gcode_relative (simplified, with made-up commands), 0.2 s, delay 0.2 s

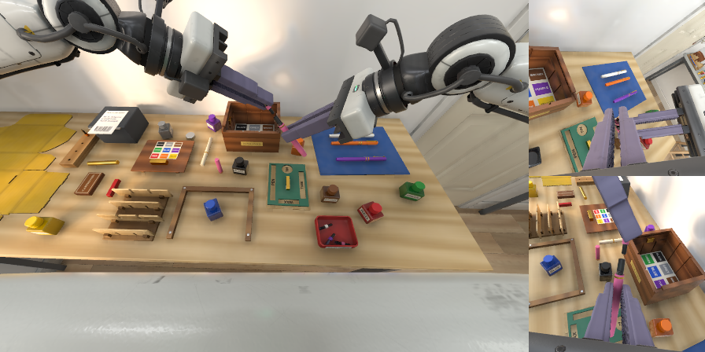R 441 -58 181, 30 64 -71, 90 -43 0, 12. L 472 0 241, 28 -76 -58, -30 -64 70, 8. Base. Head 0 56. Camera 141 0 453, 56 0 -83, 0 -100 0

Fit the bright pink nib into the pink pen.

T1 G91 G1 X0.0 Y0.0 Z0.0 A0.0 B0.0 C0.0 S0.2
T2 G91 G1 X-0.6 Y-2.3 Z-2.5 A0.0 B0.0 C0.0 S0.0
